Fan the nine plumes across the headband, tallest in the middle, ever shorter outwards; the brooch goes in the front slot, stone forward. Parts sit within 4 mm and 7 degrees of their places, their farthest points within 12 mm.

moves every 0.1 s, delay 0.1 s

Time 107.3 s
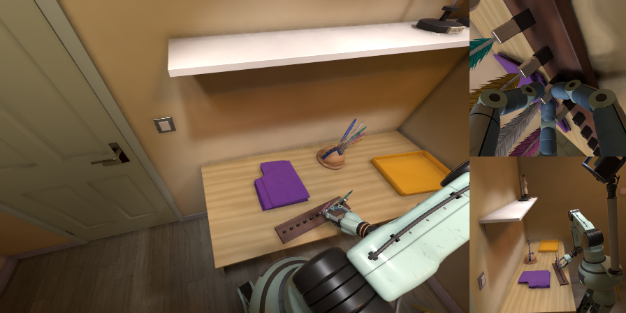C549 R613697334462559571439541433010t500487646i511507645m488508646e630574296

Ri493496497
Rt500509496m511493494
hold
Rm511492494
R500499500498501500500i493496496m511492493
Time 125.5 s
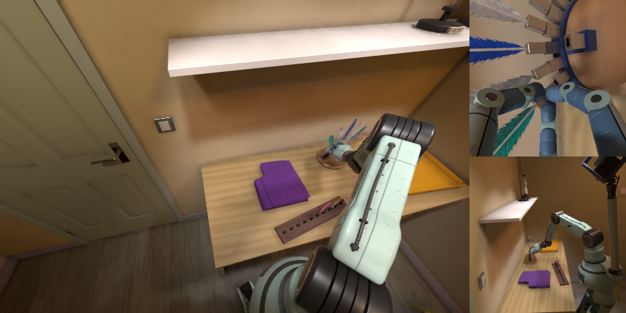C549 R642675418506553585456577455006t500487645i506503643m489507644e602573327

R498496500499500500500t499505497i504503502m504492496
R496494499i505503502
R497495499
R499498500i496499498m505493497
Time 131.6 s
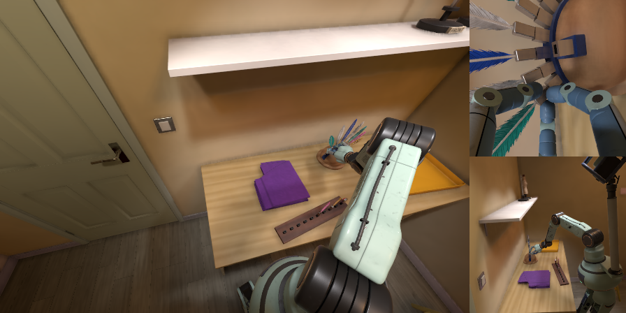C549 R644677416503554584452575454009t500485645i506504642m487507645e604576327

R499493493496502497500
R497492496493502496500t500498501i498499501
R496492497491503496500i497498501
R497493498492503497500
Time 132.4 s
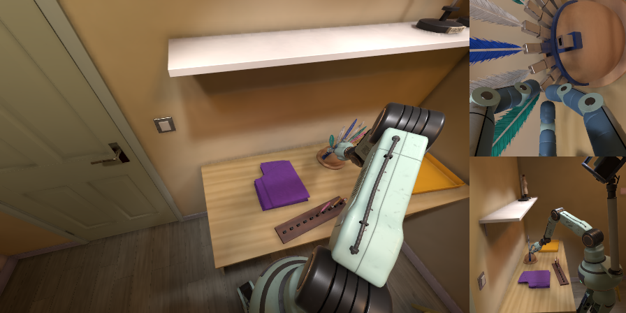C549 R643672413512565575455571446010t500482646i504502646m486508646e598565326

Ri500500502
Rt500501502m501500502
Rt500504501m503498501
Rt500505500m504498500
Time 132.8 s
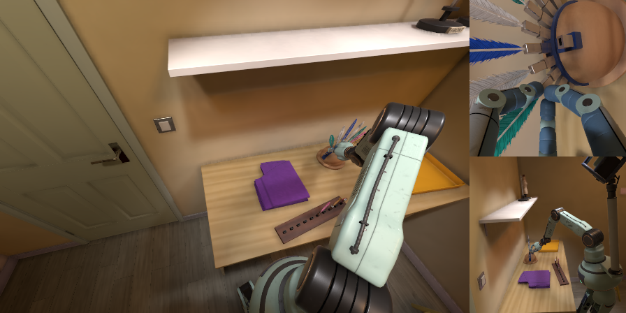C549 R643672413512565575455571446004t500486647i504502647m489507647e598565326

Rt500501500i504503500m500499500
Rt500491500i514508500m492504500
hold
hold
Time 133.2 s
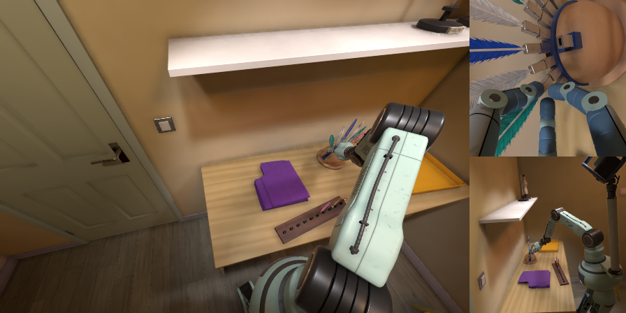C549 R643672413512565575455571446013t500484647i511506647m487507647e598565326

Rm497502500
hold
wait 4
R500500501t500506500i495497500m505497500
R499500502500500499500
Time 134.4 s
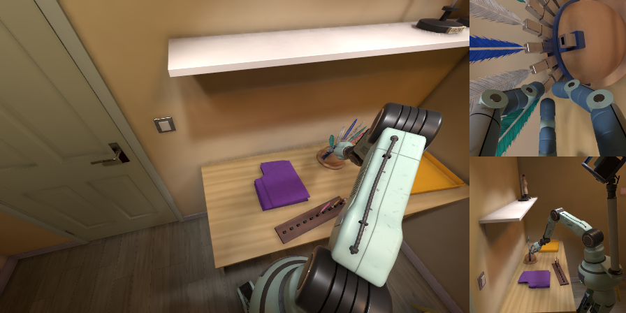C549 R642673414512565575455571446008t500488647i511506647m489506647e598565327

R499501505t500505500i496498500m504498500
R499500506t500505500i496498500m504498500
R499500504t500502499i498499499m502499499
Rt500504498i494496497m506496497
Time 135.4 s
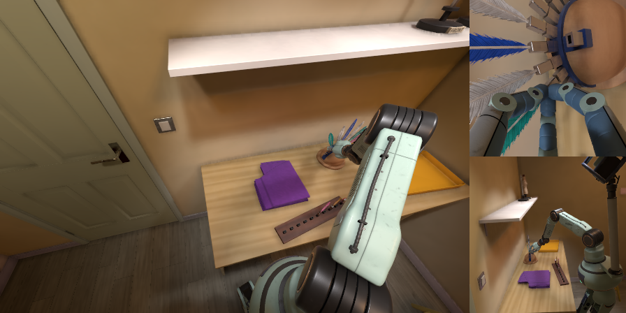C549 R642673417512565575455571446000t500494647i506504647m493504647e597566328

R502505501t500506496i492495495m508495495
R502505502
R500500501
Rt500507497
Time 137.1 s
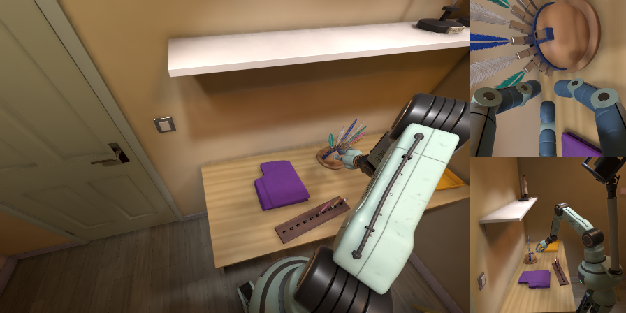C549 R642668394507565575452569445019t500482647i515509646m485509646e601555319

R494494448500498508500
R493494448500498508500
R492494448500497508500
R491495448500497508500
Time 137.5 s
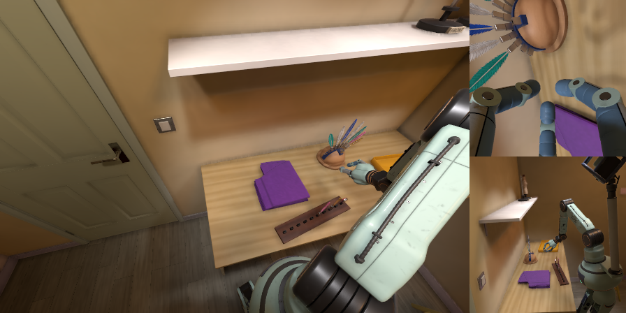C549 R638665371498565576446563444021t500482647i516509646m484509646e605548308

R490496448500498508500
R489498449500498508500
R488500450500498508500
R484506451501497509500
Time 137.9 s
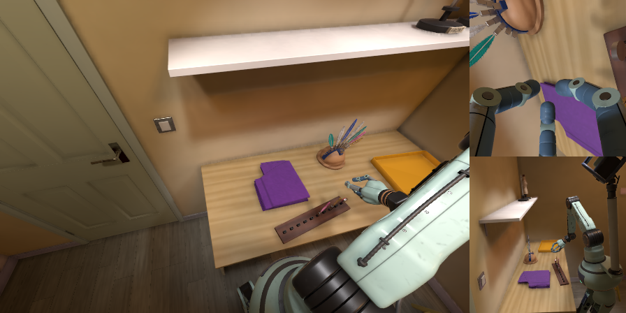C549 R634664349489564576441557443021t500482647i516509646m484509646e611543297

R480512454501497509500
R477520459500497509500
R474526464500497509500
R472531470500498508500
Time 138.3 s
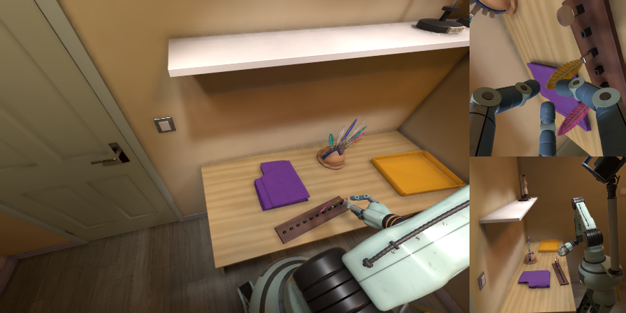C549 R624671330478561576436550441021t500482647i516509646m484509646e619546286

R473533474500498508500
R476530479499498507500
R481525487499498505500
R483524500
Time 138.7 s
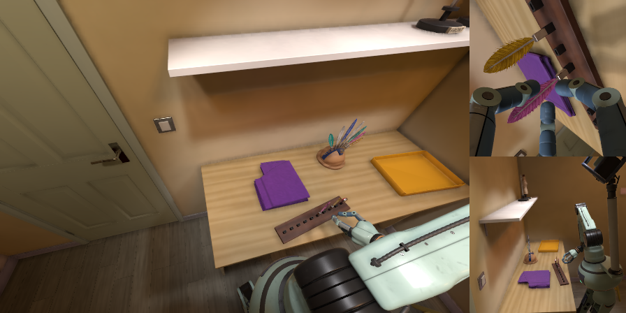C549 R613684320469558575433543439021t500482647i516509646m484509646e630560282

R485524511
R489520514
R493513512
R497506506500500500500
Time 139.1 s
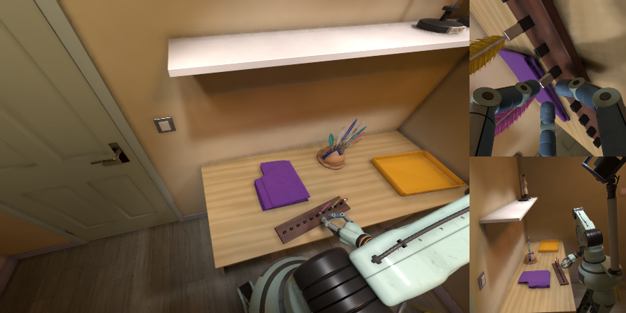C549 R607693323468558575433542439021t500482647i516509646m484509646e632570287

hold
R500500500
hold
hold
R499502503
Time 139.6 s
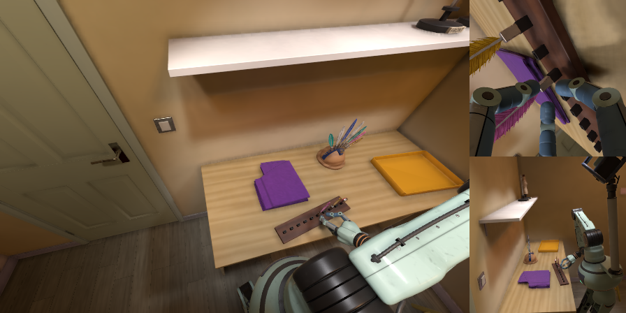C549 R607694325468558575433542439021t500482647i516509646m484509646e632572289

R497504507
R496505510499499500500
R495506511
R495505509
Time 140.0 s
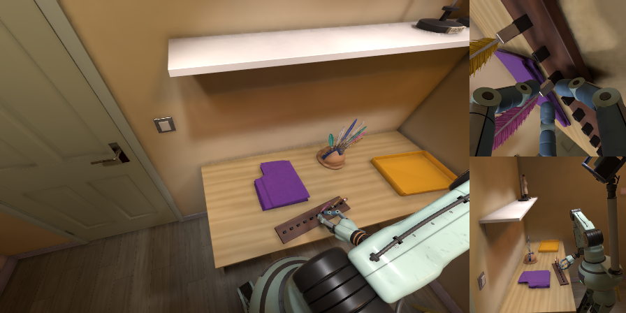C549 R605695328467559574434541438021t500482647i516509646m484509646e631573292

R497504507
hold
R500501501
R500500500
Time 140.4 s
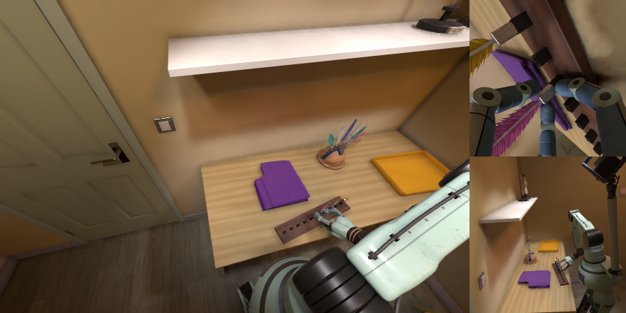C549 R604697330467559574434541438021t500482647i516509646m484509646e630575296

Rt500505500i496498500m504498500
hold
Rt500505500i496498500m504498500
Rt500505500i499500500m504497500
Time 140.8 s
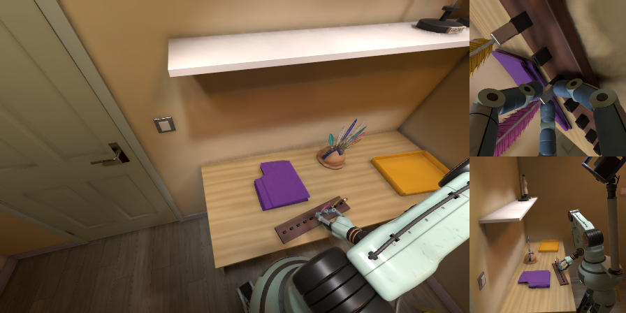C549 R604697330467559574433541438014t500485647i514508647m486508647e630575296

Rt500503498i496498498m504497498
Rt500506496i491495495m509494494
Rt500509494i489493493m512493492
Rt500507497i494496497m509494495
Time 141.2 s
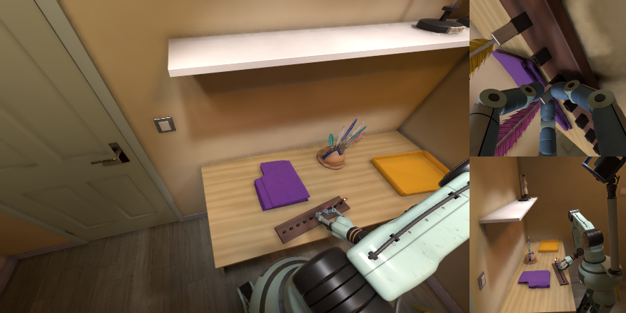C549 R604697330467559574433541438010t500487646i511506645m488507646e630574296

hold
R500500500t500507497m508494495
Ri494496497
Rm509493494
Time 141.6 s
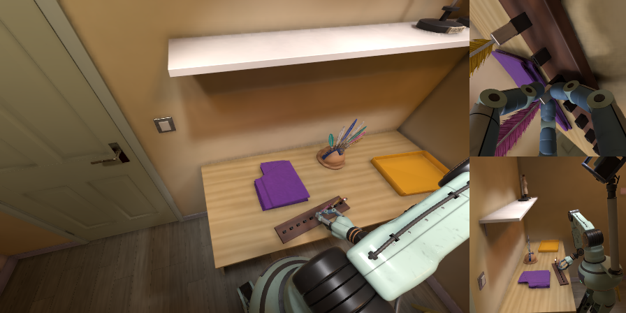C549 R604697330467559574433541438009t500487646i510506645m488507646e630574296

Rt500508496
hold
Ri493496496m509492494
R500499500498500500500t500509496m510492494
R500498500497500499500i493495496
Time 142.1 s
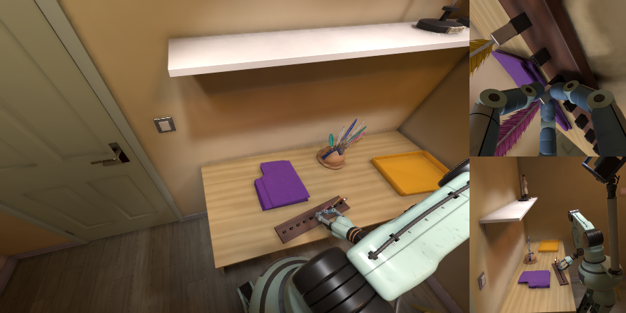C549 R604697330467559574433541438009t500487646i510506645m488507646e630575296

R500496500497499498500t500509495
R500495499t500509495i492495495m511491493
R501494498502498501500m511490493
R502493497506497503500t500510495i492494495
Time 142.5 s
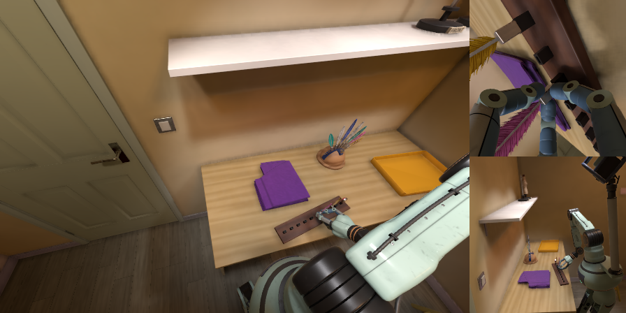C549 R604696330468562571435540436009t500488646i510506645m489507646e628571297

R502493497507497504500
R502492497506498503500
R504487492504499502500
R505483487502499501500
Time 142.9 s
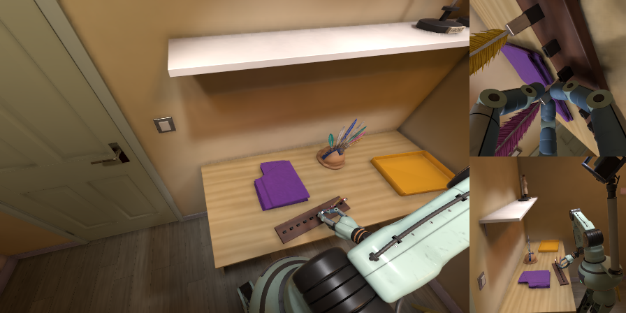C549 R605692329462555575435543437009t500488646i510506645m489507646e630572293

R505484487
R504488490i492495495m510489492
R503493495
hold
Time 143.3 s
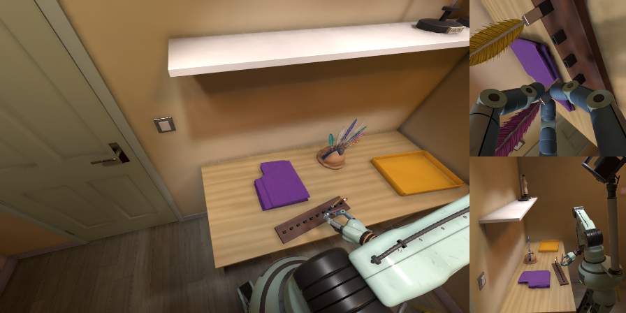C549 R607686324462553576436543437009t500488646i510506645m489507646e631567286

hold
hold
R500495505500500499500
R499488510501501498500
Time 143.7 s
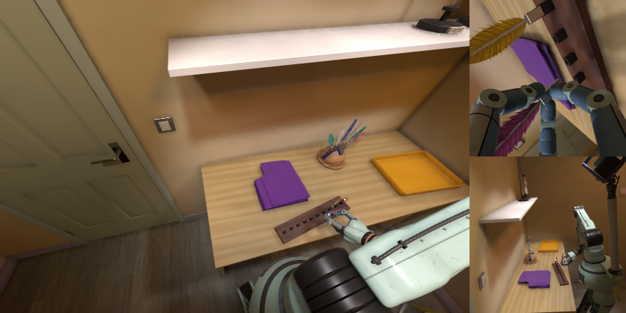C549 R607685324461553576436543437008t500488646i510506645m489507645e631566286

R498477519501502495500
R498468527501502493500
R498463532502503490500
R500462536503504488500i493495496m510488493
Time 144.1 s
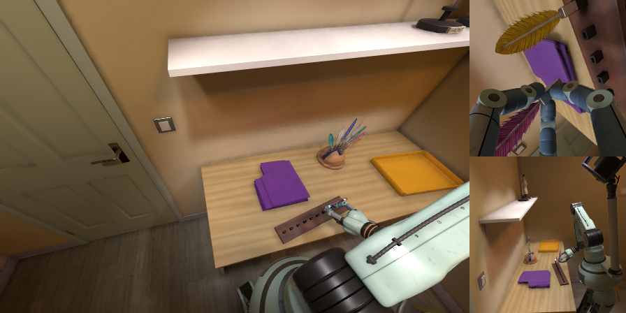C549 R607676332467555577437548439008t500488646i510506645m489507645e623556291

R504466540503504487500
R509473544504504487500
R514486547504505487500
R519497549504505486500
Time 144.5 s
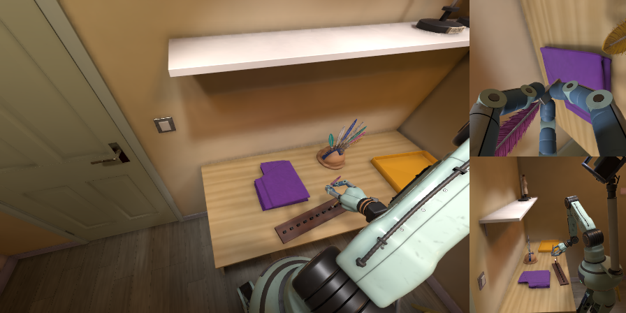C549 R609662349481556581444562444008t500487646i510506645m489507645e607541299

R521505549505505487500
R523510548505505488500
R523514547505504488500
R523516546505504488500t499510495i494496497
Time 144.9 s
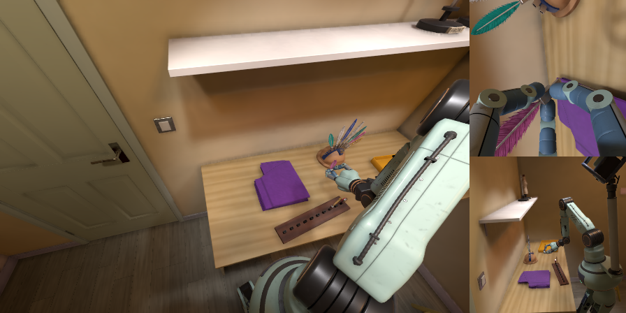C549 R618662370497553585454575452008t500487646i510506645m489507646e601545310

R523517547505505487500
R523518547504505487500
R522518547504505488500
R520518546504505489500
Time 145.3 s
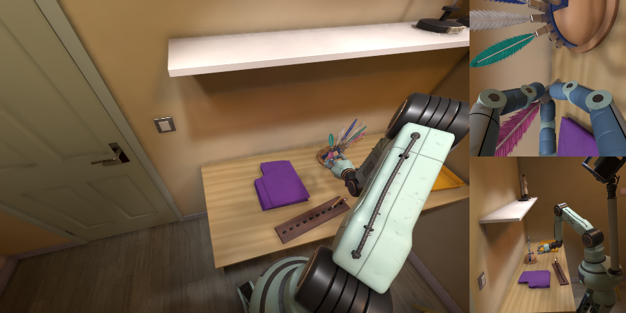C549 R628668391511546588466585460008t500487646i510506645m489507646e599557321

R512516545503503492500
R504514542
R503512531500501499500
R504511517
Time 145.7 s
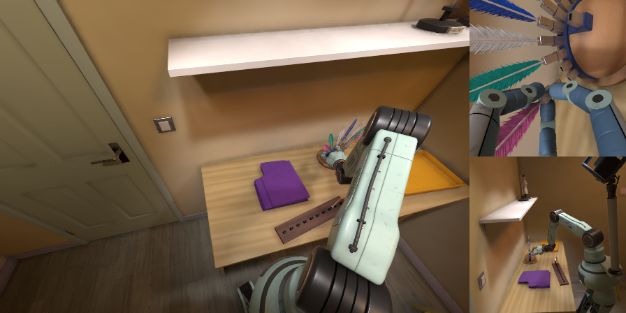C549 R633674411519541589474590465008t500487646i510506645m489507646e596570330

R504507506
hold
Rt499510495i495497497m510487492
R500501500
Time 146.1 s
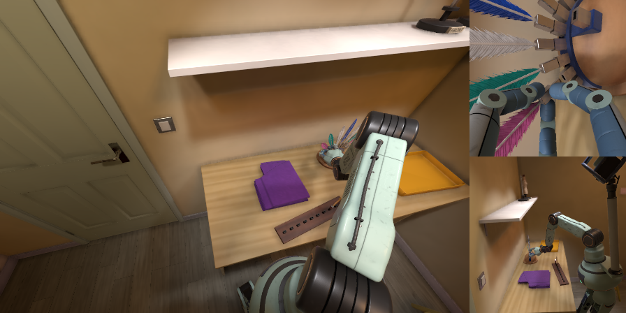C549 R635677415520541589474590465008t500487646i510506645m489507646e596574331

hold
R500502501498500500500
R500503502497501500500
R501502502498501499500
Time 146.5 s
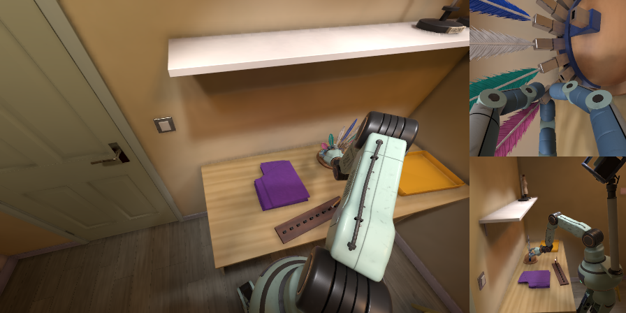C549 R635677415520542589474589464008t500487646i510506645m488507646e596574331

R502503502498500499500
hold
R502502500499500500500
R502502500498501500500
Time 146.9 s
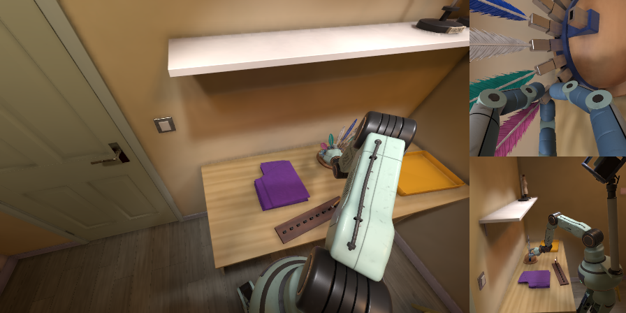C549 R635679416521544587474589461008t500487646i510506645m488507646e596574332

R502502501t499510495i496497498m510488493
R502503502498500499500
R503504502497500499500
R503504502t499511494m510488492
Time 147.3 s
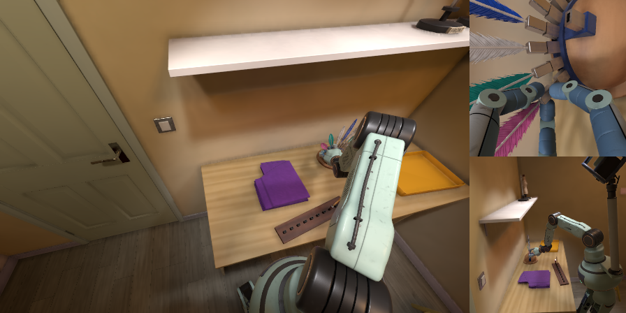C549 R636679416522546586474588459008t500487646i510505645m488506646e596574332

R503504502499500499500
R503504501499500499500
R503504501499501500500
R502503501499501500500
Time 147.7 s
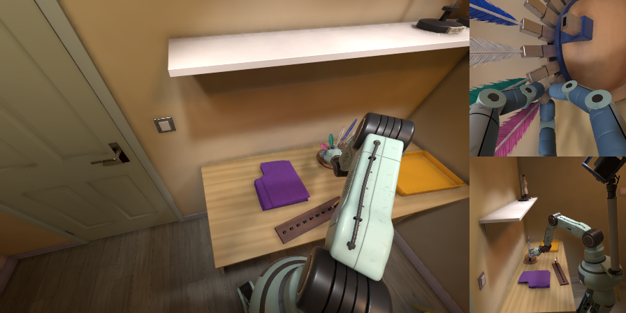C549 R638681417522548585476587457008t500487646i510505645m488506645e596575332

R500500500500500500500
hold
hold
hold
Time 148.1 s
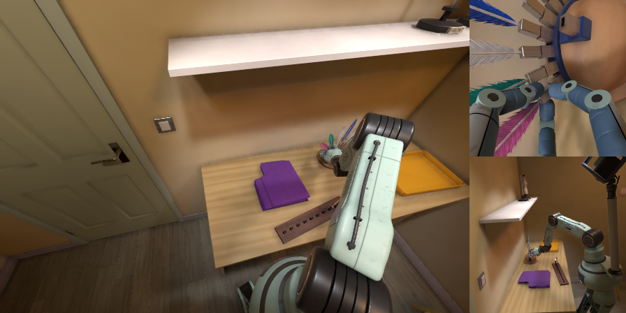C549 R638681417523548585475587457008t500487646i510504645m488506645e596575332

hold
hold
R499500499t499509496i498498498m508492495
R498499499t500503499i499499500m503497499
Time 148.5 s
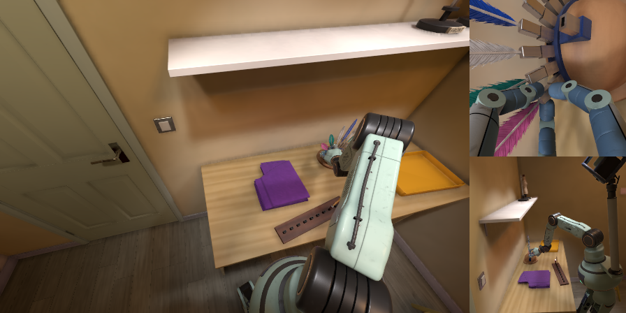C549 R638681417523548585475587457008t500487646i510505646m488506645e596575332

Rt500499500i501501500m499500500
Rt500499500
hold
hold
R500500500t500501499
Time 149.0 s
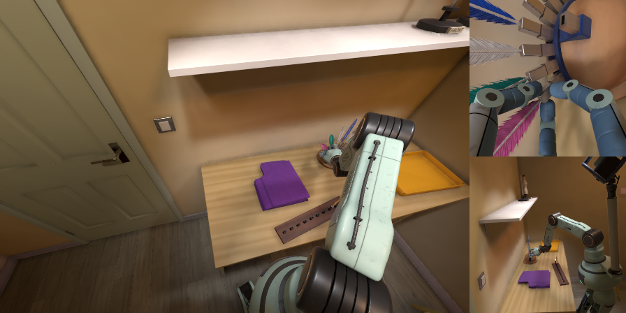C549 R637681417523548585475587457012t500484647i511505646m487507646e596575332

Rm499499500
R500500499
R501498494
R502496489t500502499
R501493482m500500499
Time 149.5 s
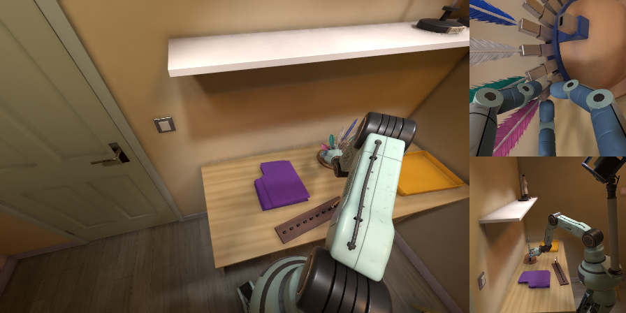C549 R638680415523548585475587457013t500484646i511505646m486507646e596574332

R500491475t500499499i502501500m499501499
R501491468499499503500t500497500i504503500m498502500
R503492462498499507500t500497501i504503501m498502501
R505494457498498511500t500498501
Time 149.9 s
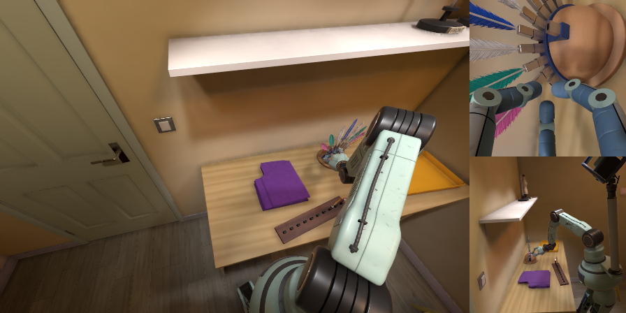C549 R638677403521550584473586456016t500483645i513507646m485507645e598568328

R506496454498497513500m499501501
R506497451497496514500
R506497449497496515500i501501500
R506498448497497516500m500501500
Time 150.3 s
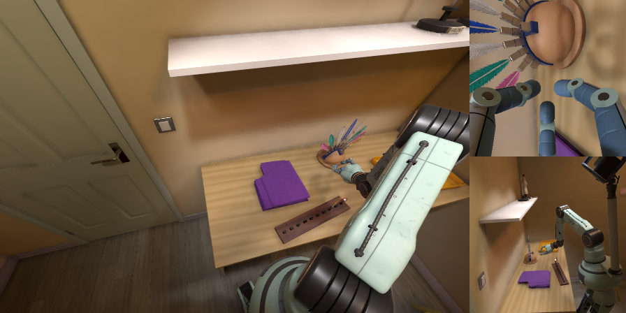C549 R640675383508555583460578452019t500482646i515508647m484508646e607561317

R505498447496497516500
R503499446496496515500
R500502447497496514500
R495507449497497514500
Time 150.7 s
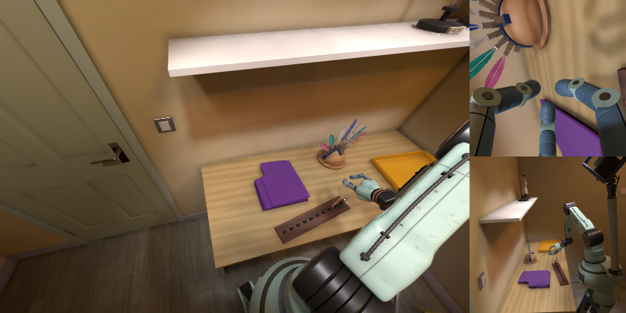C549 R641675359492559580446565446020t500482646i516509646m484509646e617557303

R490511451496497514500
R484515453496496514500
R480518456497496513500
R480518463497497511500
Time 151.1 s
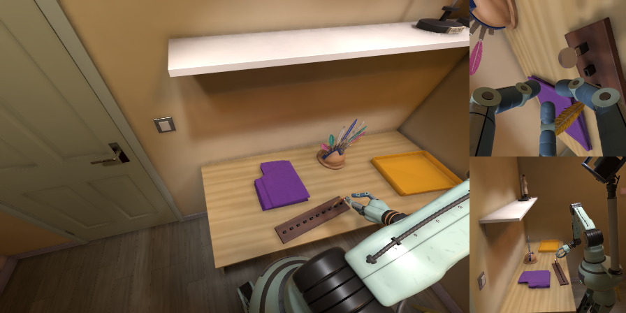C549 R635680338476560577437550441020t500482646i516509646m484509646e625559291

R480518471497498509500
R482519489498498505500
R484522503
R489519510500499501500
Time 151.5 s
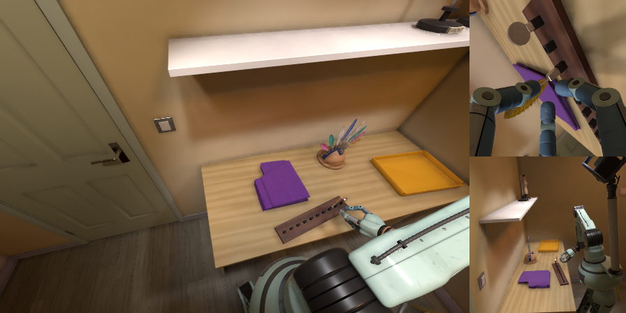C549 R627688329468559574434542438020t500482646i516509646m484509646e631565286

R493513511
R497506507
R499502502
hold
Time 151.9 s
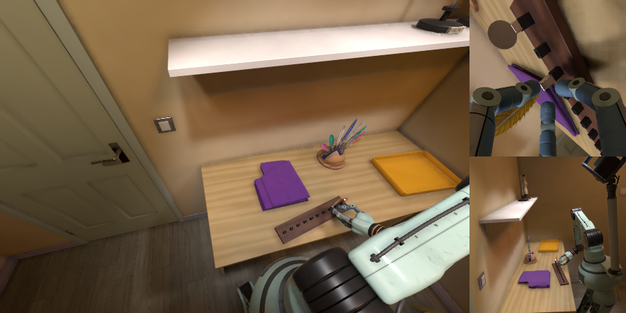C549 R624693333467558574434541438020t500482646i516509646m484509646e631571290

hold
R499502503
R498505506500501500500
R497507509
R496507510
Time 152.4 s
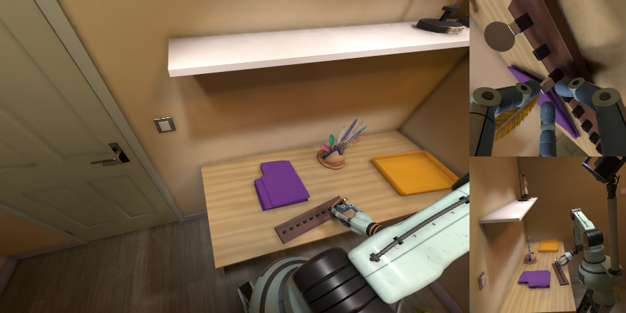C549 R623695334467558574433541438020t500482646i516509646m484509646e631572292

R496506508
R497504506
R498502504
hold
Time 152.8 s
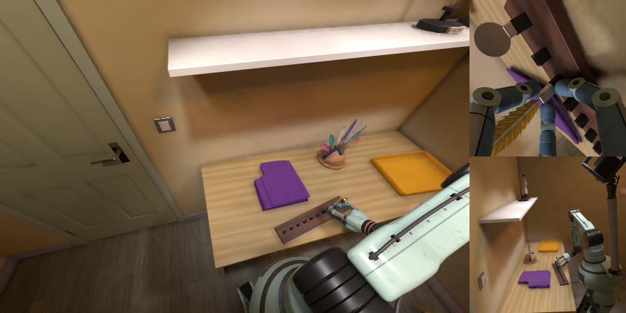C549 R622697338467558574433541438020t500482646i516509646m484509646e630575295

hold
Rt500504500i496498500m504498500
hold
Rt500504500i496498500m504498500
Rt500504500m504497500
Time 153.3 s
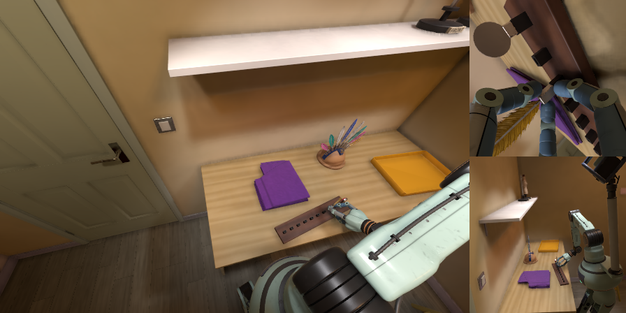C549 R622697338467558574433541438015t500485646i514508647m487508647e630575295

Rt500502499i497498498m503498498
Rt500505497i492495495m508495495
Rt500509495i488493493m513492492
Rt500510495
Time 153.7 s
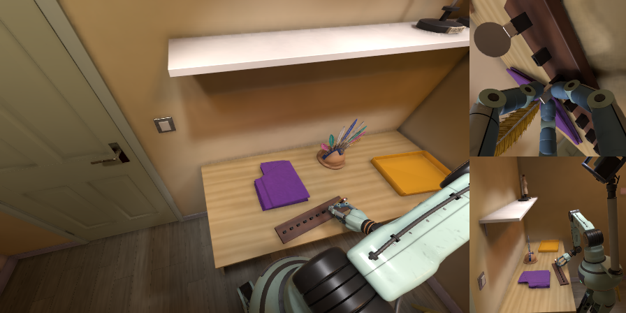C549 R622697338467558574433541438010t500486646i511506645m488507646e630575295

hold
R500500500m511492493
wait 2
R500499500498500499500
R500498500497500499500
